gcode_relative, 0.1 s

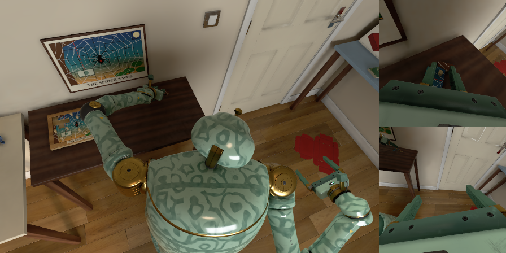R 180 -446 250, 89 17 -43, 36 -85 40, 110. L 706 192 49, 73 -32 -60, -40 -92 0, 32. Base. Camera -129 121 1035, 51 -9 -85, -1 -100 9

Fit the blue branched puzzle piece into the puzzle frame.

T2 G91 G1 X0.0 Y0.1 Z-4.5 A0.0 B0.0 C-0.3 S31.7
